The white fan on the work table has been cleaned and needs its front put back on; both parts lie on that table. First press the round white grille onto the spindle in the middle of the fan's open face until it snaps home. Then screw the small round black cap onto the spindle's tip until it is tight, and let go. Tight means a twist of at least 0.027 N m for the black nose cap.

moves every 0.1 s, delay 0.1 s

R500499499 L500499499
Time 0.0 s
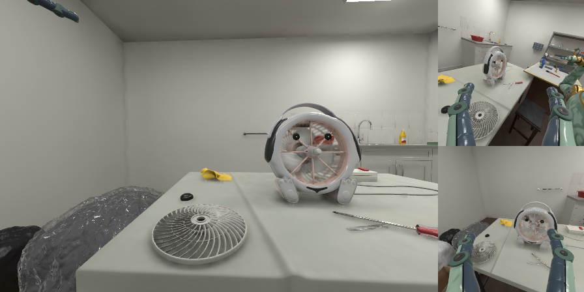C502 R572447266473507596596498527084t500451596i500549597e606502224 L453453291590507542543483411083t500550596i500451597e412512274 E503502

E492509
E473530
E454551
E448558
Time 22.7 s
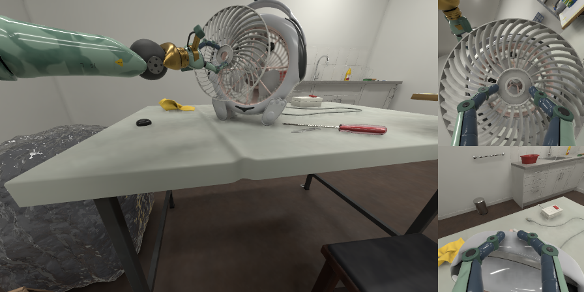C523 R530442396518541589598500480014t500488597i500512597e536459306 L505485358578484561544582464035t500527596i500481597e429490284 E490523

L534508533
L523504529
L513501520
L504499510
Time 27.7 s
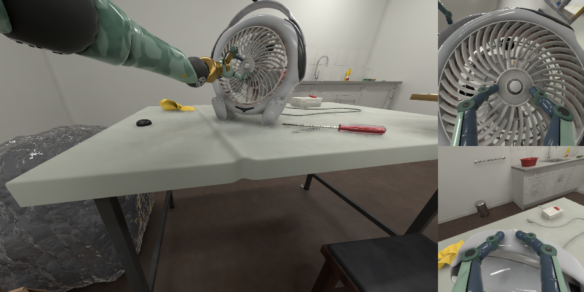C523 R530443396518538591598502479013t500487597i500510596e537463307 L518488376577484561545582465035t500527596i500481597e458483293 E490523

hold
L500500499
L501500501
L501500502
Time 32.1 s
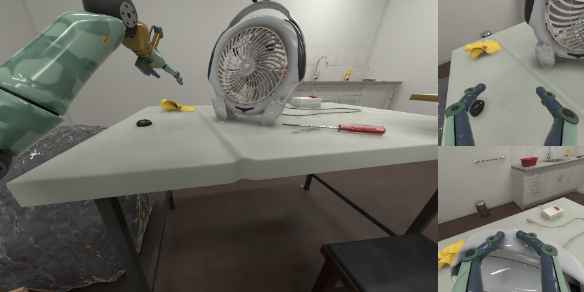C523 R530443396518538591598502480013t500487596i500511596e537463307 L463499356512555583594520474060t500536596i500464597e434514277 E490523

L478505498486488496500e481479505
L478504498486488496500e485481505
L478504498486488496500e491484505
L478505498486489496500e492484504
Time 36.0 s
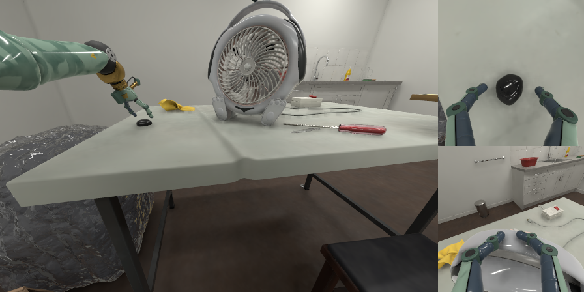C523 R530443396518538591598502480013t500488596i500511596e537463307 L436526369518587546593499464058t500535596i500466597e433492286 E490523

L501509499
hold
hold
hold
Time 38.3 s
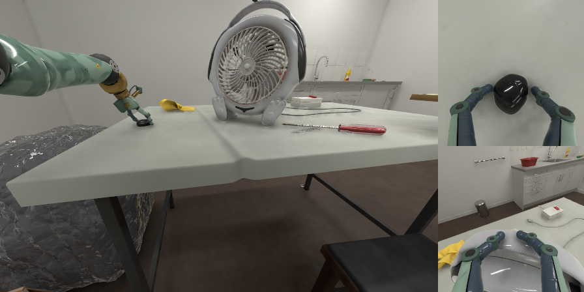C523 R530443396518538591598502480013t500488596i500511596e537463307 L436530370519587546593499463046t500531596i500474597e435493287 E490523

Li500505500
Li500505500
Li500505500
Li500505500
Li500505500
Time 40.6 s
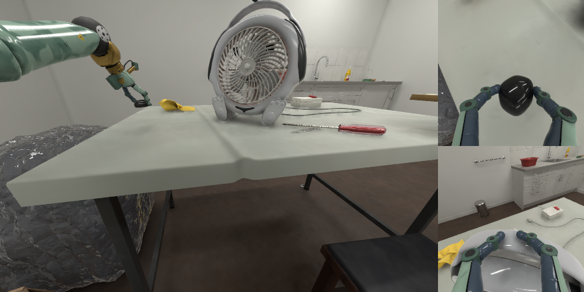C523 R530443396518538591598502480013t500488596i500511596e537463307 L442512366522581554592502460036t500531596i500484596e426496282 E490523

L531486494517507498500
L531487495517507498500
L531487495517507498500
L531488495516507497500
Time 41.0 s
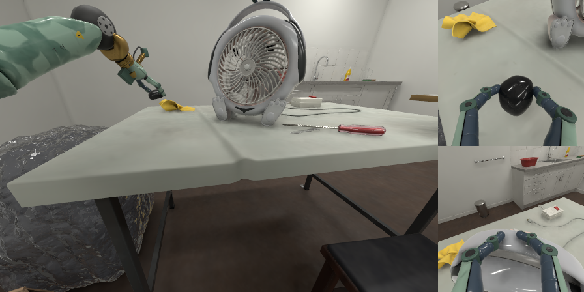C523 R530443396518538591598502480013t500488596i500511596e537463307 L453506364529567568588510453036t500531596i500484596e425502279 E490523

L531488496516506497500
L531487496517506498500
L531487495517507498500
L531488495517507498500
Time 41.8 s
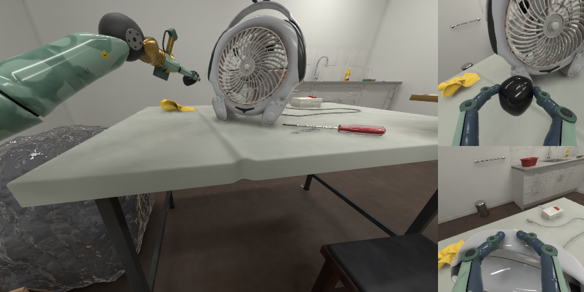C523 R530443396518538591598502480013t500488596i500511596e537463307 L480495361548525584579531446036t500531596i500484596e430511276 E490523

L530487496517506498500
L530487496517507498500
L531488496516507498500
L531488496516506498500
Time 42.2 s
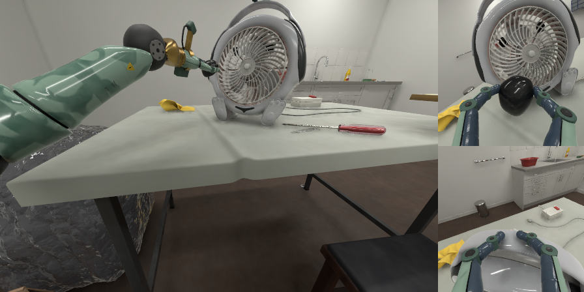C523 R530443396518538591598502480013t500487596i500511596e537463307 L493489359556503583574542448036t500531596i500484596e437515277 E490523

L531488496517506498500
L531488498517507498500
L532489502516507498500
L532495517511505498500
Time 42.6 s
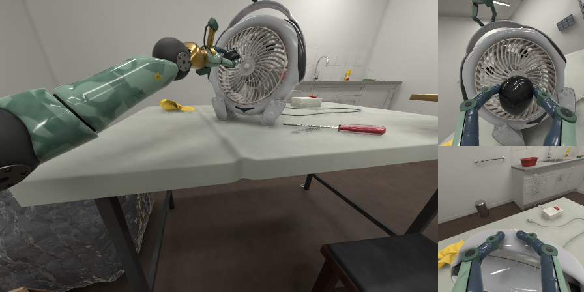C523 R530443396518538591598502480013t500487596i500511596e537463307 L507483358564481575571552453036t500531596i500484596e443514280 E490523

L529501531506503499500
L519502528503501500500
L509501518
L504501508
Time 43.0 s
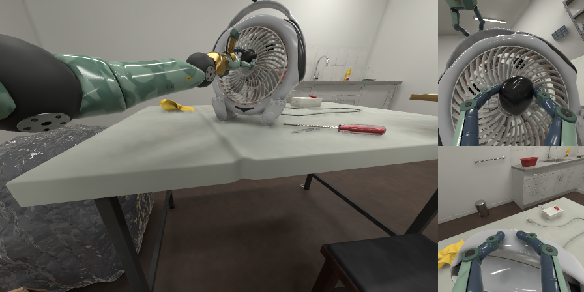C523 R530443396518538591598502480013t500487596i500511596e537463307 L518483368567472568569557455036t500531596i500484596e452500288 E490523

hold
hold
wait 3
L499500499
hold
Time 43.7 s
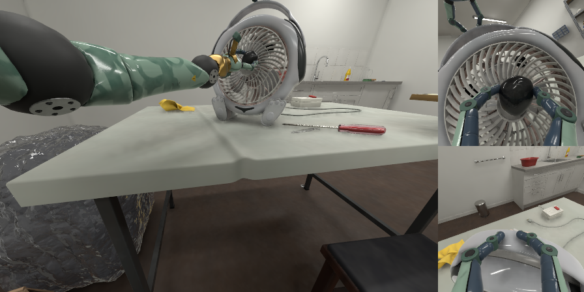C523 R530443396518538591598502480013t500487596i500511596e537463307 L519483371567472569569557455036t500531596i500484596e454498289 E490523

L499499499
hold
hold
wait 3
L496507501
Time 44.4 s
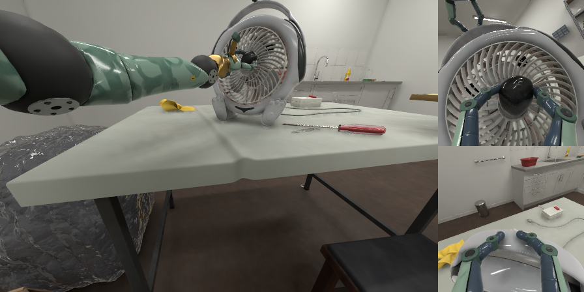C523 R530443396518538591598502480013t500487596i500511596e537463307 L519483371567472569569557455036t500531596i500484596e454498289 E490523

L493513504
L496510505
L501503505
hold
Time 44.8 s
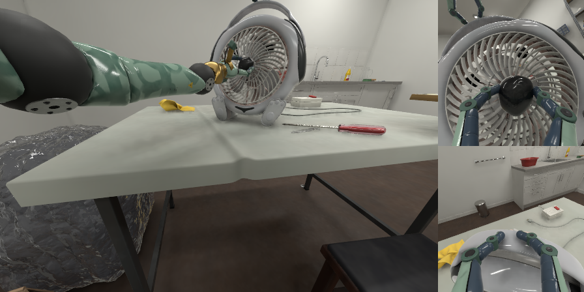C523 R530443396518538591598502480013t500487596i500511596e537463307 L517487373567472569569556455036t500531596i500484596e455496290 E490523

L501499500
hold
hold
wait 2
L501500500
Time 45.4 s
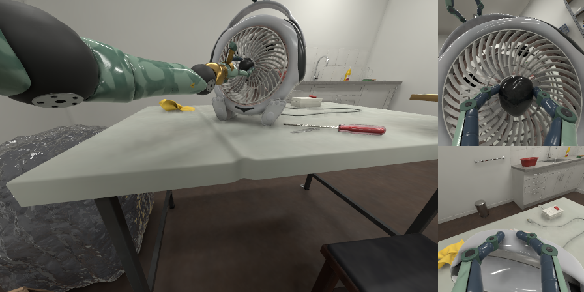C523 R530443396518538591598502480013t500487596i500511596e537463307 L518487373567472569569557455036t500531596i500484596e456496290 E490523

hold
Lt500489500i500515495
Lt500487499i500518493
Lt500485498i500520491
L500500498t500483498i500523490
Lt500481497i500525488
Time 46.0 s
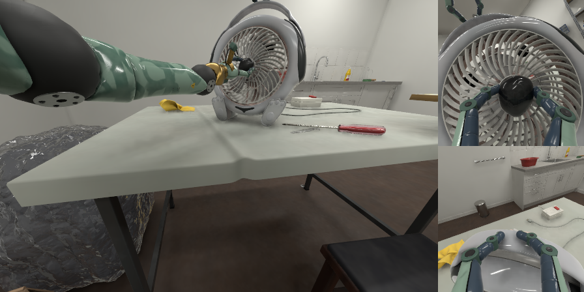C523 R530443396518538591598502480013t500487596i500511596e537463307 L518487374567472568569557455035t500530596i500484596e456496290 E490523

L499499499t500483498i500522490
L499498498t500490499i500514495
L500498498t500491500i500513496
hold
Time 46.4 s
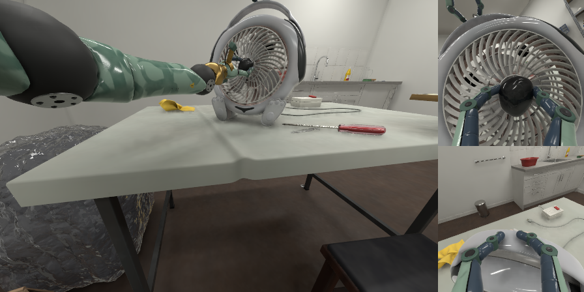C523 R530443396518538591598502480013t500487596i500511596e537463307 L517487373567472569569557455035t500530596i500484596e455496290 E490523

L501499500
hold
L501499500
L501500500t500488499i500516494
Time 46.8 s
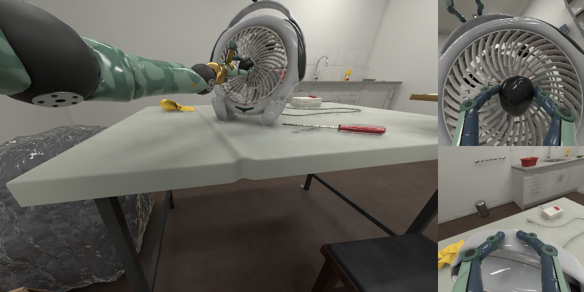C523 R530443396518538591598502480013t500487596i500511596e537463307 L518487374567472569569557455036t500531597i500484596e456496290 E490523

L501500500t500486498i500518493
Lt500484497i500521491
L501499498t500482497i500523489
L501500498t500480496i500526487
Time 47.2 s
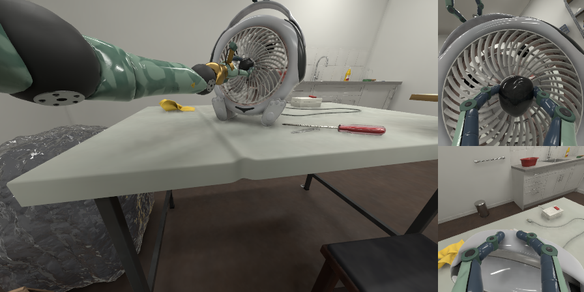C523 R530443396518538591598502480013t500487596i500511596e537463307 L518487374567472568569556455035t500530596i500484596e456495290 E490523

Lt500479496i500527486
Lt500486498i500520492
L501500500t500492500i500513496
hold
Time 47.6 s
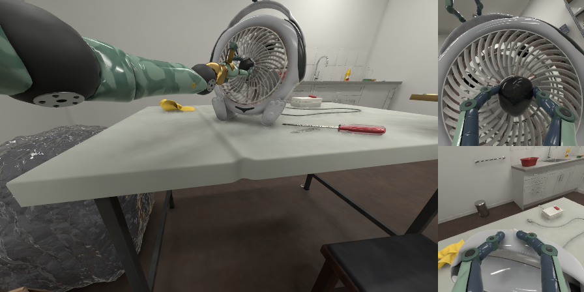C523 R530443396518538591598502480013t500487596i500511596e537463307 L518487374567472569569557455035t500530596i500484596e456496290 E490523

L501500500
Lt500490499i500515494
L501500500t500488499i500518493
Lt500486498i500521491
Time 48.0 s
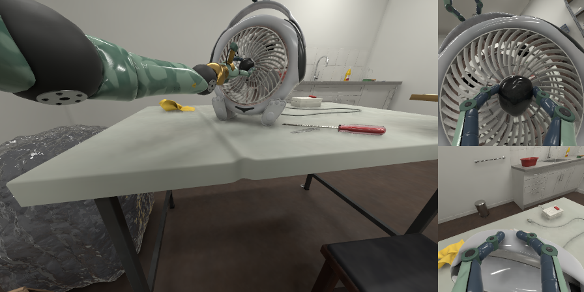C523 R530443396518538591598502480013t500487596i500511596e537463307 L518487374567472569569556455036t500530596i500483596e457495290 E490523

L500499500t500484497i500523489
L500499500t500482496i500526487
L501500501t500484498i500523490
Lt500486498i500520492
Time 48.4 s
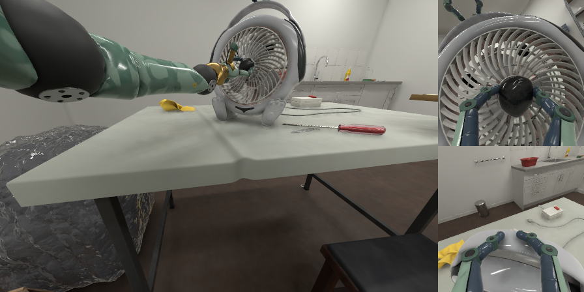C523 R530443396518538591598502480013t500487596i500511596e537463307 L518487375567472569569557455035t500530596i500484596e458494291 E490523

L501500501t500484497i500522490
Lt500482497i500525489
Lt500479496i500527487
L500500500i500526487
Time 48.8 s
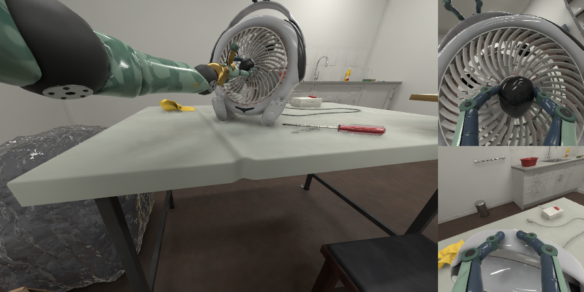C523 R530443396518538591598502480013t500487596i500511596e537463307 L519487375567472568569556455035t500530596i500484596e459494291 E490523

hold
hold
L500499499
hold
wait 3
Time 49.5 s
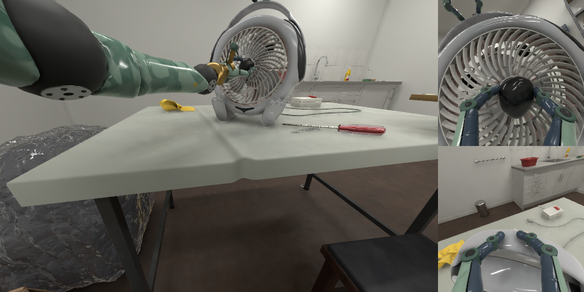C523 R530443396518538591598502480013t500487596i500511596e537463307 L519487375567472568569556455034t500530596i500485596e458494291 E490523

L500499499
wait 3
Lt500480496i500524488
Lt500490499i500513496
Lt500501500i500500501
Lt500502500i500498500
Lt500504500i500496500
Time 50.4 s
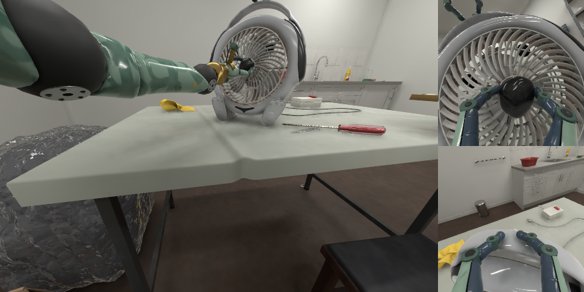C523 R530443396518538591598502480013t500488596i500511596e537463307 L518487375567472569569557455038t500532596i500483596e458494291 E490523

Lt500509500i500482500
Lt500509500
Lt500503500
Lt500496500
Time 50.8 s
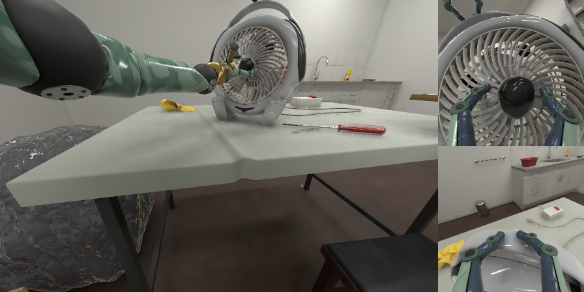C523 R530443396518538591598502480013t500487596i500511596e537463307 L519487375567472569569557455062t500541596i500468597e458494291 E490523

Lt500494500i500498500
hold
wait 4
Le500492502
Le499488503
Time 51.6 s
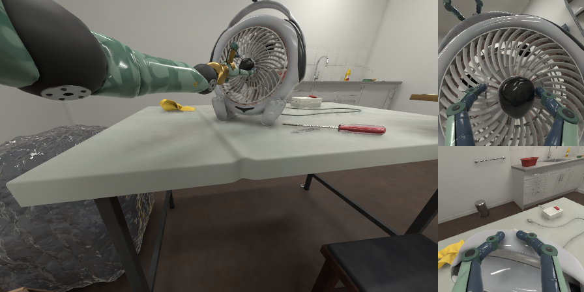C523 R530443396518538591598502480013t500487596i500511596e537463307 L519487375567472569569556455058t500535596i500466597e458494291 E490523

Le499487503
Le500487503
Le501487503
Le503486502
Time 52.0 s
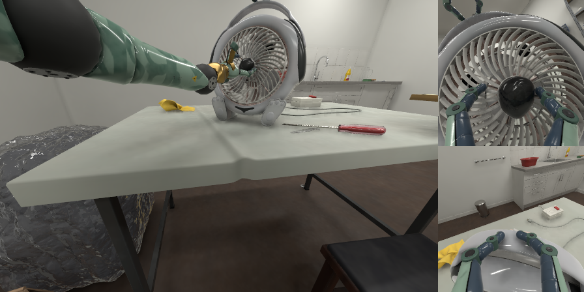C523 R530443396518538591598502480013t500487596i500511596e537463307 L519487375567472569569557455058t500535596i500466597e457489292 E490523

Le505486502
Le506486502
R499510497 L500500499498498501500e502487501
R497506493 L500501499493494504500e493489501
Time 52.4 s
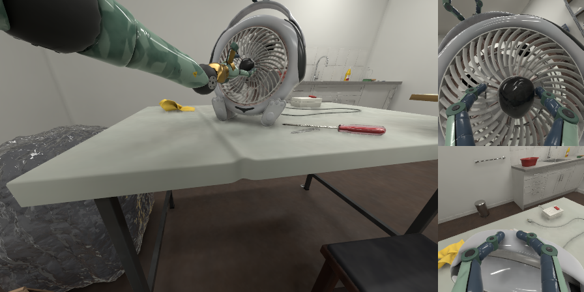C523 R530443396518538591598502480013t500487596i500511596e537463307 L519487375567472569569557456058t500535596i500466597e459482293 E490523

R494503489496501498500 L501501498489491507500
R492501486495503499500 L501500497488490508500e492486500
R492500484494505500500 L503500497488491508500
R492500484493506501500t500499500i500499500 L503501496487491508500e509469498
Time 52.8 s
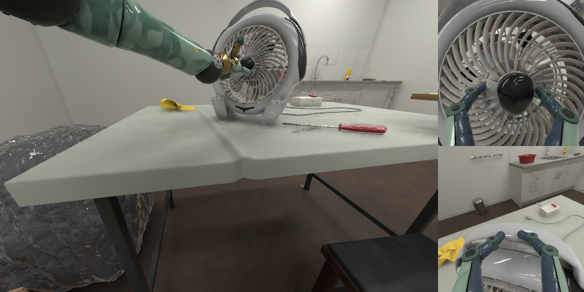C523 R528442391521542588597501476014t500488596i500512597e536464307 L519487375559490580570557456058t500535596i500465597e455476293 E490523

R492500485493508501500i500500501 L502501496487490507500e516465496
R493500486492509501500i500501500 L501500497488489507500
R493504487493508502500 L499500498485490497500
R493508488494508501500 L499500498480492476500
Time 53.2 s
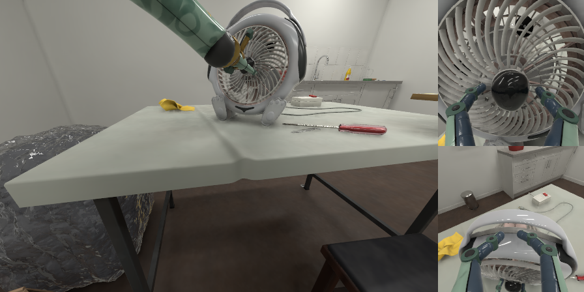C523 R525443386530552580594499465015t500487596i500512597e532460306 L520489374547511588571555456059t500535596i500465597e461462291 E490523

R493513489494507501500 L499501499477493459500
R493518489495505501500 L498500499476492453500
R496523490497504501500 L499499499476492453500
R498525493 L500499498476493453500
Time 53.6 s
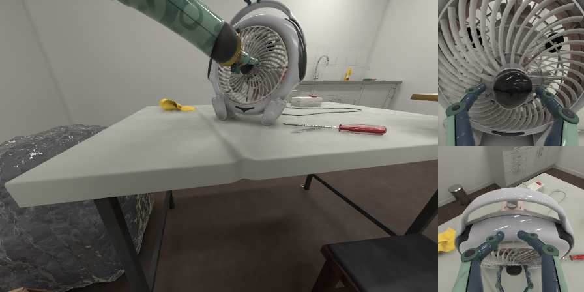C523 R523451381537559572590498456015t500487596i500513597e530465306 L519489374544514589589481459058t500535596i500466597e458467292 E490523

R499525495 L499499498477493453500
R500522498 L500500498477492453500
R501518500 L500500499476492453500e499531500
R501514502 L499499499476493453500
